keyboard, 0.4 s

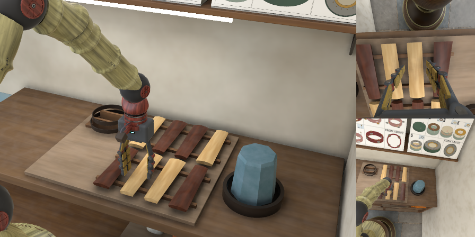R -115 775 983, -1 100 0, -93 -1 37, 66. Base. Camera 839, 0 52 86, 100 -1 0

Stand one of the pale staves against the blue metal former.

> f13
